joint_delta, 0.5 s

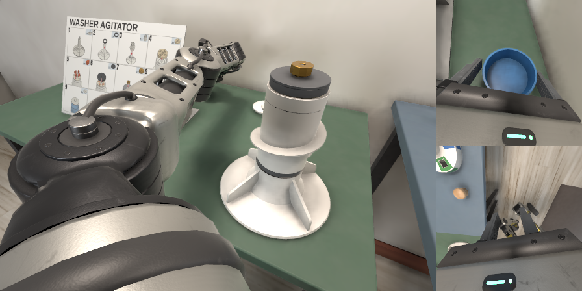R joints 117 50 -91 108 -67 103 93, 390 -204 184, -1 0 -100, -54 -84 1, 43. L joints 86 58 -109 18 -124 70 86, 368 818 47, -30 74 -60, 93 37 0, 110. Torso joints 177. Base. Head 63 38. Camera 79 77 362, 36 70 -62, 89 -45 0

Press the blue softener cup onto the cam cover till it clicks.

L500499500498500500499477 B500500500
